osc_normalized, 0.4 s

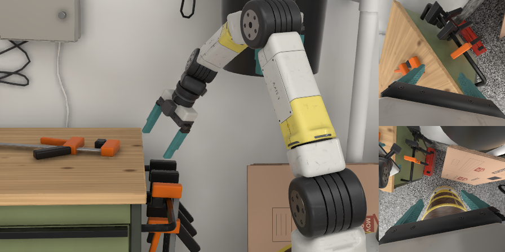R 509 -59 1276, 0 0 -100, 0 -100 0, 110. L 726 178 1048, 41 28 -87, -88 -13 -45, 99. Camera -753 1002 1566, 82 -51 -27, -52 -85 3

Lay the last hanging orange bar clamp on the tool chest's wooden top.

[0.000, 0.000, 0.000, 0.000, 0.000, 0.000, -1.00, -0.189, -0.159, -0.110, -0.338, -0.058, 0.291, -0.80]
